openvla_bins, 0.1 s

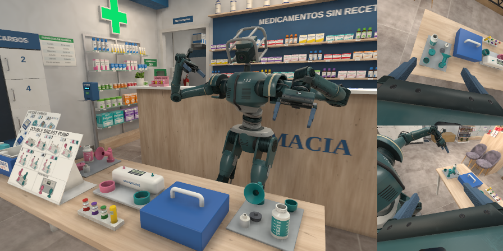R 49 -321 1380, 49 61 -62, -71 -13 -69, 110. L 385 -19 851, -38 88 -29, -87 -23 44, 110. Base. Camera 522, -2 -97 -23

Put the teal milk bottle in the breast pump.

128 128 128 128 128 128 255 132 137 126 129 121 124 255 128 128 128
